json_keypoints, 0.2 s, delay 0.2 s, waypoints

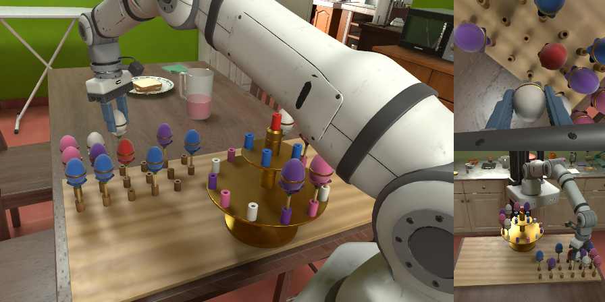R 764 -112 165, -10 -4 -99, -35 94 0, 39. Base. Camera 77 297 535, 55 -68 -49, -75 -66 7
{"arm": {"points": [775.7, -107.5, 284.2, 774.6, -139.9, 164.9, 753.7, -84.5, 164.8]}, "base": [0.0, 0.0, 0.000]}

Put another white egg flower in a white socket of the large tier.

{"arm": {"points": [766.0, -107.7, 339.8, 763.7, -138.0, 220.5, 744.6, -87.0, 220.4]}, "base": [0.2, 0.0, 0.000]}
